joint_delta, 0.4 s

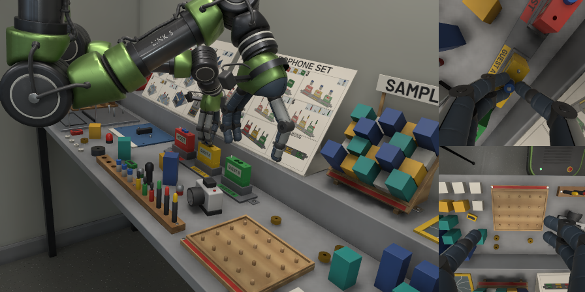R joints 24 -13 136 -34 -98 -133, 329 -399 272, 0 0 -100, -10 99 0, 83, tips 0 -50 145, 12 50 147, -12 50 147. L joints -30 14 78 -32 -71 -118, 545 15 106, -4 -2 -100, 89 45 -4, 5, tips 0 12 145, 12 -11 147, -12 -9 147. Torso joints 824. Base. Camera -111 -848 501, 59 73 -36, 79 -60 8

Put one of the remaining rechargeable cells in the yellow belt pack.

R500500500500500500501t500500500i500500500m500500500 L500500500500500500515t500507500i500493500m500490500
